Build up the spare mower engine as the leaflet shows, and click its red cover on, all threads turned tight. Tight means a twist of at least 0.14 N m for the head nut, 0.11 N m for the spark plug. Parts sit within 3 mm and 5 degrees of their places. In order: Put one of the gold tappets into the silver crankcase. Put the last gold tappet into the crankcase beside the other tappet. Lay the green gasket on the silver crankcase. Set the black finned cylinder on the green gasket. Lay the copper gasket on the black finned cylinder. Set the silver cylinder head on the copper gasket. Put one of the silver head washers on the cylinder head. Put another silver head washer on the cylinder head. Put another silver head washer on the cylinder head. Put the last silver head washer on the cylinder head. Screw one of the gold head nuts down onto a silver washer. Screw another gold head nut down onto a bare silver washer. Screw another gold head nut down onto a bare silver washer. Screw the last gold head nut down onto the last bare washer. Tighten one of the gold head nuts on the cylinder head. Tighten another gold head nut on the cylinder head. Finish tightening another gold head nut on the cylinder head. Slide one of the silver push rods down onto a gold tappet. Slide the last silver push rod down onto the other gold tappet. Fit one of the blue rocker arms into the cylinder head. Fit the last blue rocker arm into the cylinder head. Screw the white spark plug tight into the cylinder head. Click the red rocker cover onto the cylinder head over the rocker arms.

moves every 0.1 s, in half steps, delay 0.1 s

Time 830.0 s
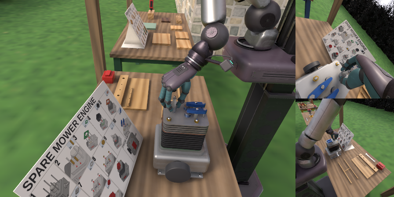C536 R523595380500600500407500463015t515532624i524562626m506562625r490543556l478542551e545477452

R502500501
hold
hold
R502498501500544500500e487512469
R502498501500586500500
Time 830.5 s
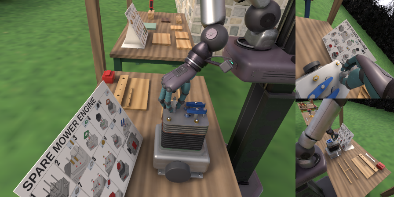C536 R523596380500600500407500463015t515531624i524561626m506561625r490543556l478542551e545478451

R502498501500622500500
R503498502502636501500m500495498
R503498502502640501500e472544404
R505498503502642501500
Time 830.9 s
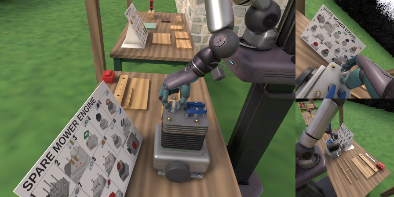C536 R523596380500600499401500516015t514531624i524560626m506561625r490543556l478542551e542481440

R505498503502642501500
R505498503501642498500t505516495m500494498
R505498503501642498500
R503498502501642498500
